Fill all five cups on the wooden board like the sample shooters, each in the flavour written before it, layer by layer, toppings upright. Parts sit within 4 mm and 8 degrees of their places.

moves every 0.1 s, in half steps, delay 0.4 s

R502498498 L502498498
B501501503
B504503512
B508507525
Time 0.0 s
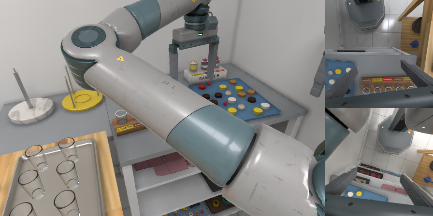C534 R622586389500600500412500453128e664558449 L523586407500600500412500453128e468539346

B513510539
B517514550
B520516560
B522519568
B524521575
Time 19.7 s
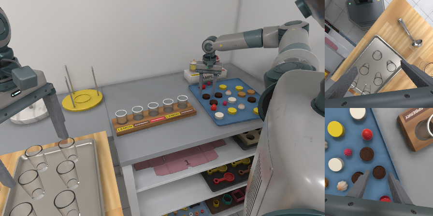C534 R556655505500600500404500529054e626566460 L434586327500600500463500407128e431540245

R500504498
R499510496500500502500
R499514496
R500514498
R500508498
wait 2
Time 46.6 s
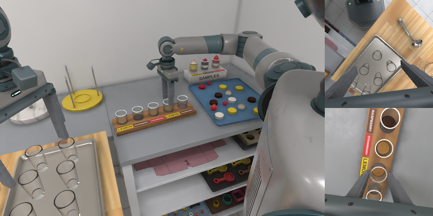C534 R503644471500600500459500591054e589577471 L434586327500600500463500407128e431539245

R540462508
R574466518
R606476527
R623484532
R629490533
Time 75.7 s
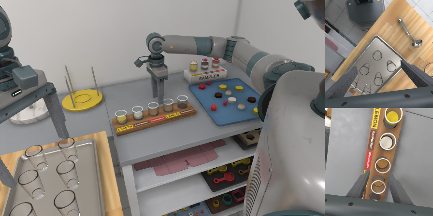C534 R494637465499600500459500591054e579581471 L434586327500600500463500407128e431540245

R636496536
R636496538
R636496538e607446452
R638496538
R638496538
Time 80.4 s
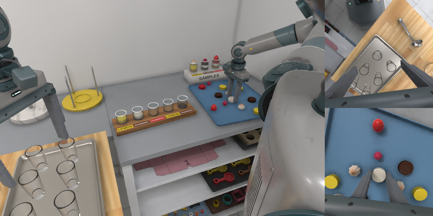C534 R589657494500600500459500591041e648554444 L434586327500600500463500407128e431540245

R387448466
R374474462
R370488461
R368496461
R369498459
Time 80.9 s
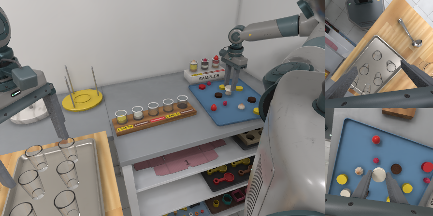C534 R580638491500600500459499591041e648551443 L434586327500600500463500407128e431540245

R367498459
R369498459
R367498459
R368498461
R368496461
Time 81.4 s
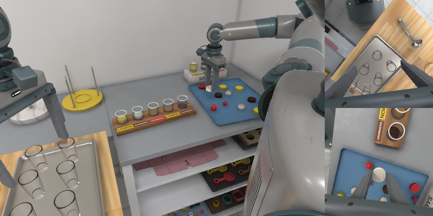C534 R553635483500600500459500591041e633558456 L434586327500600500463500407128e431540245

R368496461
R369496459e365552531
R369498459
R370496461
R374498462
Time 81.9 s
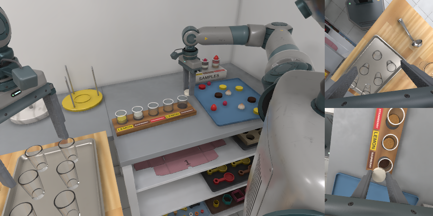C534 R526635476500600500459500591041e610570467 L434586327500600500463500407128e431540245

R389504466
R408510471
R438516478
R465518488
R487514494
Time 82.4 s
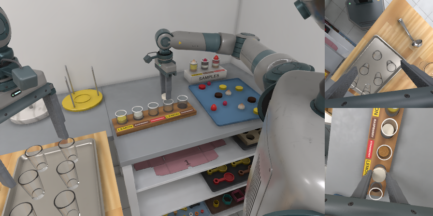C534 R498635468500600500459500591041e582580471 L434586327500600500463500407128e431540245

hold
hold
hold
hold
R501504496
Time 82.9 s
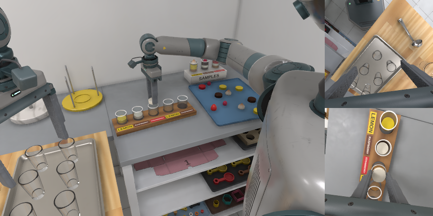C534 R485639464500600500459500591041e569584471 L434586327500600500463500407128e431539245

R503510495
R503518495
R503520495
R501518496
R501512496
hold
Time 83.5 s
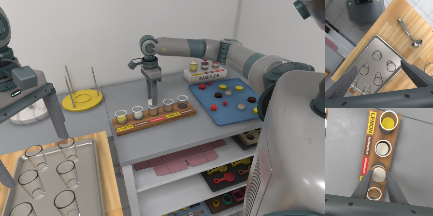C534 R485640464500600500459500591041e569584470 L434586327500600500463500407128e431540245

R502500498500500500513
hold
hold
hold
hold
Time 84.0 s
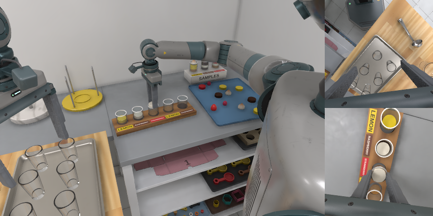C534 R485644464500600500459500591041e570585470 L434586327500600500463500407128e431540245

hold
R504482499
R511470504
R540462524
R572466545
R604476566
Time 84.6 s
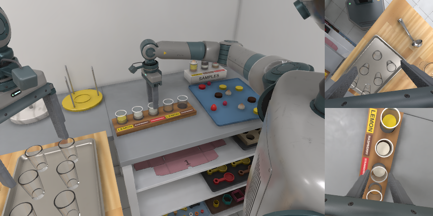C534 R485644464500600500459500591054e570585470 L434586327500600500463500407128e431540245

R618486574
R622492577
R622496577
R622496577
R622498577
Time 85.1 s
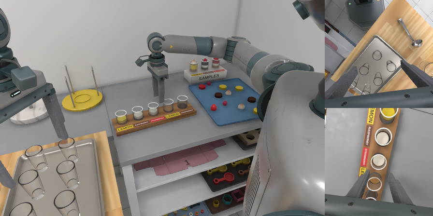C534 R494638470500600500459500591054e579581471 L434586327500600500463500407128e431540245

R623496579
R625498579
R625496579
R622496577
R622496577
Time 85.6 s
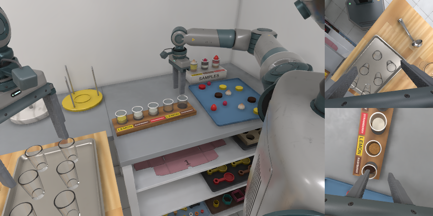C534 R520638487500600500459500591054e603573469 L434586327500600500463500407128e431540245

R622496577
R625498579e545480478
R623498579
R622502577
R620510575
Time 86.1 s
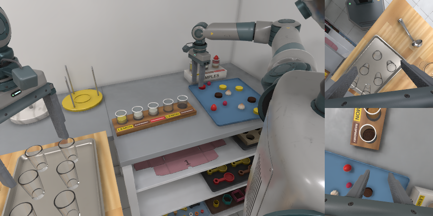C534 R545637504500600500459500591054e620565463 L434586327500600500463500407128e431540245

R613532572
R602552564
R575574546
R543580525
R520568509
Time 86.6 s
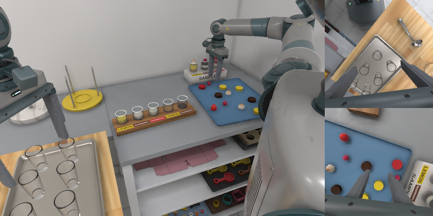C534 R570638520499600499459500591054e629560459 L434586327500600500463500407128e431540245

R508548501
R502524498
hold
hold
hold
